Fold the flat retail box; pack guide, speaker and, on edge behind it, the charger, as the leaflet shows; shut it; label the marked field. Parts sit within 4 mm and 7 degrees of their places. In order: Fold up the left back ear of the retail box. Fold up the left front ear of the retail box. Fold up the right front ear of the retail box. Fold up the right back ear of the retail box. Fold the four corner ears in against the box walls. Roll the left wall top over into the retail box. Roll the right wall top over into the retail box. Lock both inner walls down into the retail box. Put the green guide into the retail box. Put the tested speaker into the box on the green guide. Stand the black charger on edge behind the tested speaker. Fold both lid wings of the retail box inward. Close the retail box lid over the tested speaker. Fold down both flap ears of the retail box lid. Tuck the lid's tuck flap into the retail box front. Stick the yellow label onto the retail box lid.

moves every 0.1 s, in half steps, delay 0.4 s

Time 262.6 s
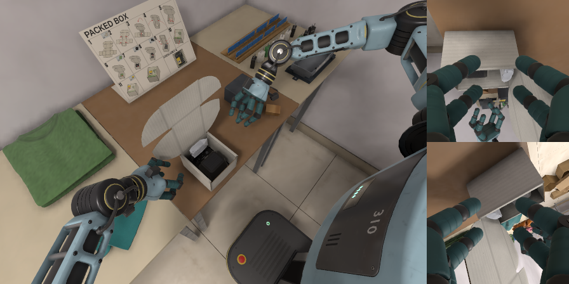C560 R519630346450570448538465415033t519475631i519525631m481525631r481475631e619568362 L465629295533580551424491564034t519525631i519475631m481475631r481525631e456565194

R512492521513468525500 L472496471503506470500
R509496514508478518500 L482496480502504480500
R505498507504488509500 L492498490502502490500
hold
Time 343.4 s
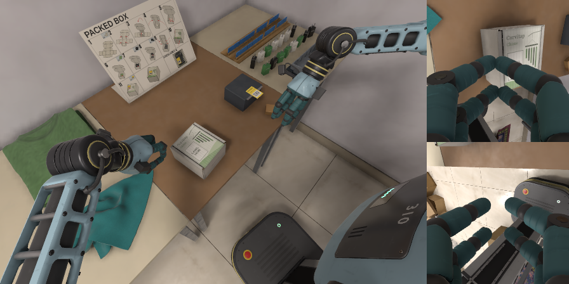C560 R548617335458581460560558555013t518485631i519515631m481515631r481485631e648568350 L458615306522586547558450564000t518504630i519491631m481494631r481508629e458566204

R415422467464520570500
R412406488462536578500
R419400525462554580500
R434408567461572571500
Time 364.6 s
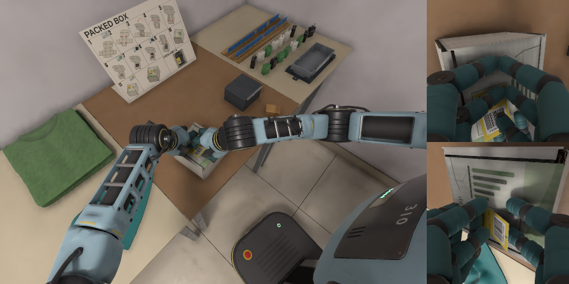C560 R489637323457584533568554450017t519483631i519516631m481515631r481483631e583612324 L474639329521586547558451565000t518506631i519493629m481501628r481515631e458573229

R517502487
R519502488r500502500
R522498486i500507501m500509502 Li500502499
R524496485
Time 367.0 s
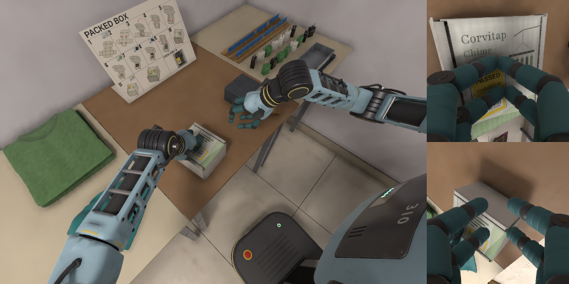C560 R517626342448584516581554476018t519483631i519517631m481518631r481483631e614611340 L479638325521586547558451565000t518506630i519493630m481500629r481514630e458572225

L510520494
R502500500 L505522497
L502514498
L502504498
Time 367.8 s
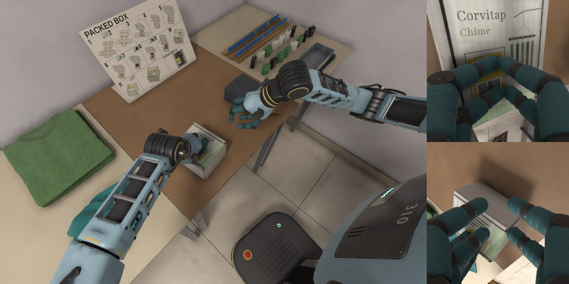C560 R517626342448584516581554476018t519483631i519517631m481518631r481483631e614611340 L483639322521586547558450565000t518506630i519493630m481501629r481514630e458572223

L502496498
hold
hold
L498486500t500501500i500500499m500498500r500499500
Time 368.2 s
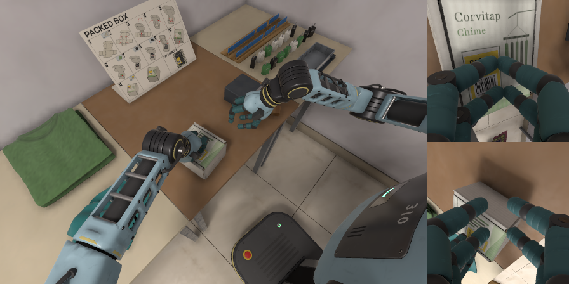C560 R517626342448584516581554476018t519483631i519517631m481518631r481483631e615611340 L483636322521586547558451565000t518506630i519493630m481500630r481514630e458570223

L496474501t500514502i500487502m500483503r500509501
L491466502t500527502i500473502m500470502r500520501
L491464502t500529500i500470501m500466500r500523500
L491464502t500520499m500475499r500517500
L492464500i500489499
L491464502
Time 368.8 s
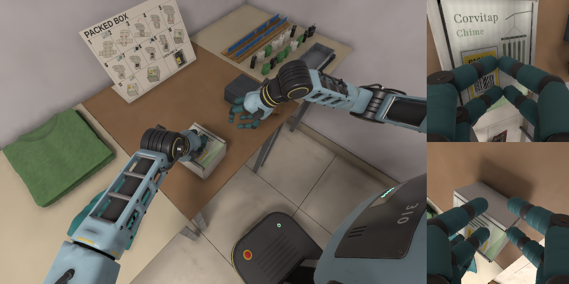C560 R517626342448584516581554476018t519483631i519517631m481518631r481483631e615611340 L482633322521586547558451565010t518514632i519487631m481492631r481517631e457569222

L491464502m500498500
L491464502
L494466501t500499500i500501500
L496476501
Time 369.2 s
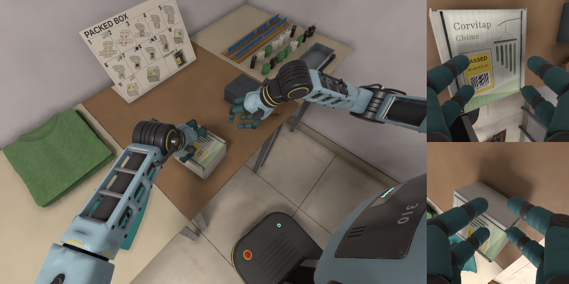C560 R517626342448584516581554476018t519483631i519517631m481518631r481483631e615611340 L481627323521586547558451565059t518538631i519462631m481464631r481536631e457568222

hold
hold
hold
R517488514t500494500i500506500m500506500r500494500 L490488463
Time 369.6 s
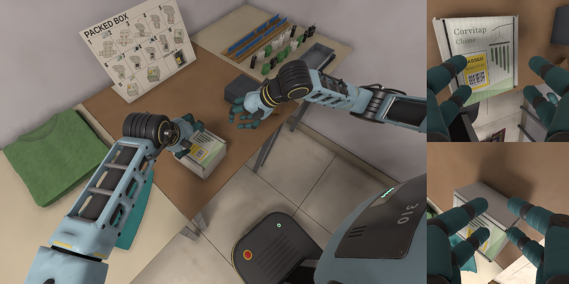C560 R517626342448584516581554476018t519483631i519517631m481518631r481483631e615611340 L479621323521586547558451565061t518538631i519461631m481462631r481537631e457566221

R532478530t500484500i500516500m500515500r500484500 L478480425
R542468540 L469472399
R546466543m500510500 L467470392
R545468545 L467470392
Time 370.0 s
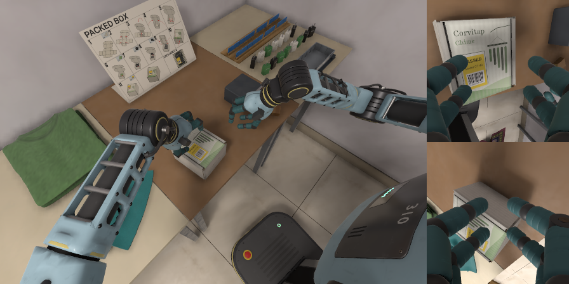C560 R517626342448584516581554476018t519482631i519517631m481518631r481483631e615611340 L478620323521586547558451565060t518538631i519462631m481462631r481537631e457565220

R545468547e532484511 L466472394
R545468547e531486509 L466472394
R544470543 L468474398
R532480530 L479480430
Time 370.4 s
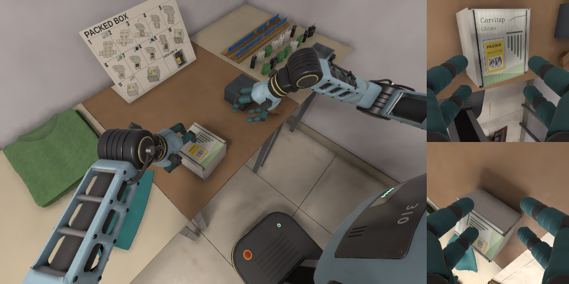C560 R524621349448584516581554476048t519467631i519532631m481531631r481468632e622607343 L473615306520585548558450564060t518538631i519462631m481462631r481537631e459566201

R517490514 L490490463
hold
hold
hold
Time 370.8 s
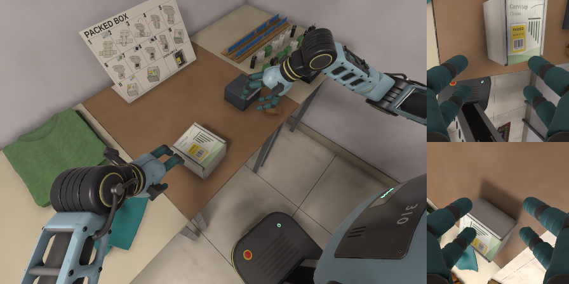C560 R531615358448584516581554476050t519467631i519533631m481532631r481467631e628605344 L467610288520585548558450564060t518538631i519462631m481462631r481537631e465567185

hold
L504498499
R502498498
R502498498
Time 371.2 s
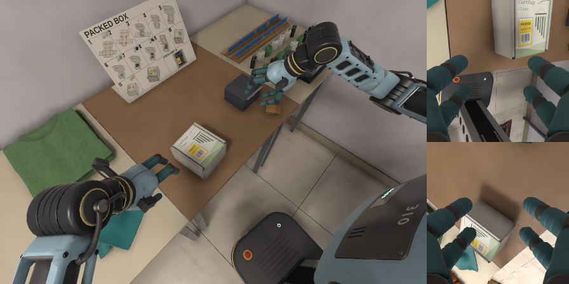C560 R532615359448584516581554476050t519467631i519533631m481532631r481467631e628605345 L466610286521586547558450565060t518538631i519462631m481462631r481537631e465567184

hold
hold
hold
hold
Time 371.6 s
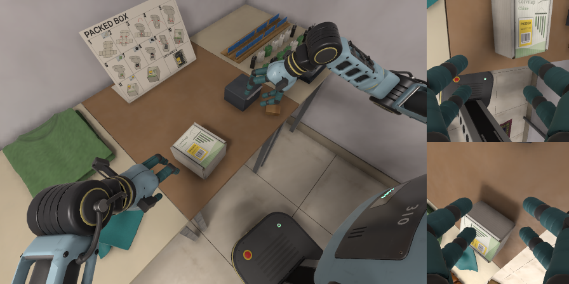C560 R532615359448584516581554476050t519467631i519533631m481532631r481467631e628605345 L466610286521586547558451565060t518538631i519462631m481462631r481537631e465567184

hold
hold
hold
hold
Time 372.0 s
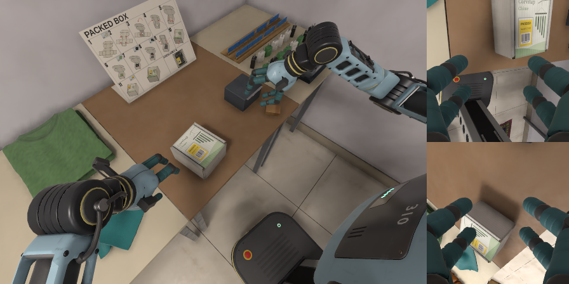C560 R532615359448584516581554476050t519467631i519533631m481532631r481467631e628605345 L466610286521586547558451565060t518538631i519462631m481462631r481537631e465567184

hold
hold
hold
hold
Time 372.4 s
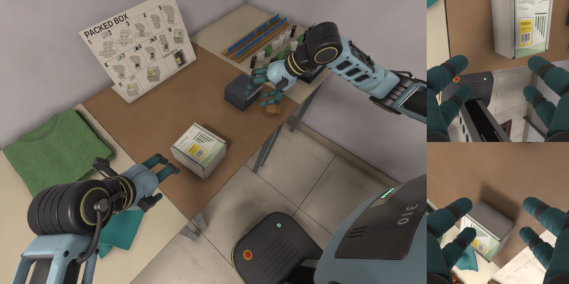C560 R532615359448584516581554476050t519467631i519533631m481532631r481467631e628605345 L466610286521586547558451565060t518538631i519462631m481462631r481537631e465567184

done
